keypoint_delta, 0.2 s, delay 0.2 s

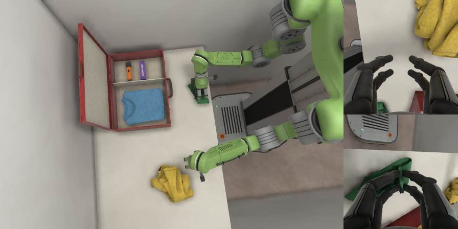R 160 1222 349, 9 86 -49, 16 -50 -85, 3, tips 19 -9 145, 18 9 145, -18 10 146, -18 -9 145. L 114 1147 -16, 0 100 0, -98 0 -20, 33, tips 18 25 147, 18 -25 147, -18 -25 147, -18 25 147. Base. Camera 1257, -1 98 19, 100 1 0

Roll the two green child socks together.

R498503502502497497501502504t500513494i500480490m500479490r500519491 L500500500496500499504500501t500499500i500501500m500501500r500500500 B500500500
